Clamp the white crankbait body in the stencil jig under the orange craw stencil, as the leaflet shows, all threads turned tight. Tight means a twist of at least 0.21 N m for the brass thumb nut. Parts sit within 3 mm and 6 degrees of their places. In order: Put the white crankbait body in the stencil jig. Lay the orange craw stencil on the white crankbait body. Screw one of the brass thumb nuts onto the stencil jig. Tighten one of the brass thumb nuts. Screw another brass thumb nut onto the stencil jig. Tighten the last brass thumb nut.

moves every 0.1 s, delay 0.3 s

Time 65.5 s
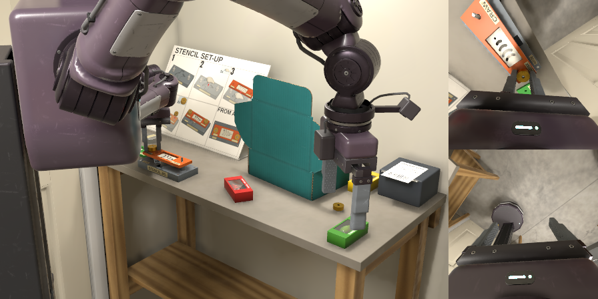C523 R545614458500600500519500402110e490516413 L446680678500600500400500493027e428633599

L499500499500547500500
L499499499500547500500
L499499499500547500500
L500500499500546500500
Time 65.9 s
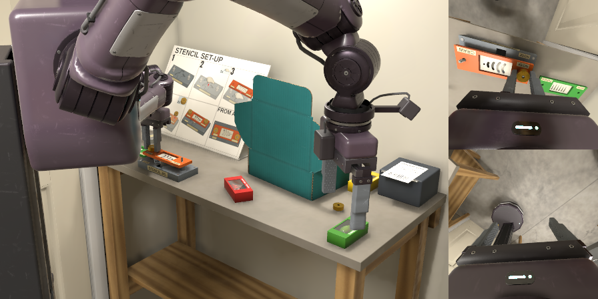C523 R545614458500600500519500402110e490516413 L446680678500600500420500560027e430635595

L500500499500546500500
L500500499500547499500
L499499499500543499500
L499499499500526500500
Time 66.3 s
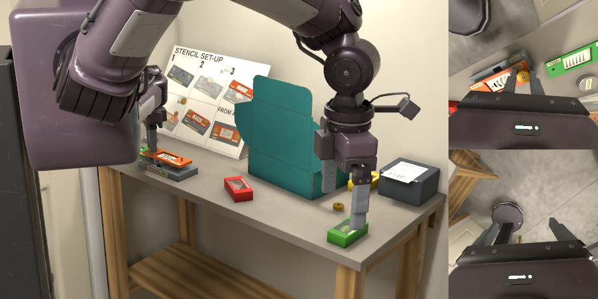C523 R544614458500600500519500402110e490516413 L446680678500600500478500597027e432636592

L499499499500510500500
hold
hold
L499499499500501500516
